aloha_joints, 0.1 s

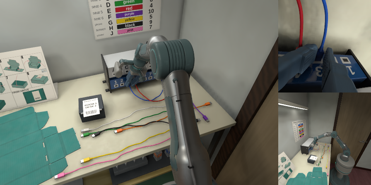R joints 1 39 82 27 47 -22, 723 67 60, 25 32 -91, -11 95 30, 16. Torso joints 35. Base. Camera -94 175 724, 73 -15 -67, -22 -97 -2
[0.020, 0.681, 1.438, 0.465, 0.814, -0.383, 0.17, 0.035, 0.000, 0.000, 0.000]

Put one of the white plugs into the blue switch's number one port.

[0.031, 0.624, 1.482, 0.450, 0.811, -0.330, 0.17, 0.035, 0.000, 0.000, 0.000]
